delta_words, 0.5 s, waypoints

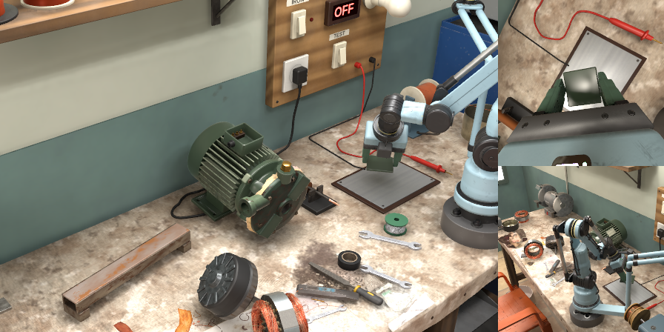R 336 887 1551, 5 86 50, 99 3 -15, 63. Camera 965, 1 51 86, 100 -2 0

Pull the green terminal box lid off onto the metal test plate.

R right 19 down 48 away 8 tipnear 1 cw 4 close 10
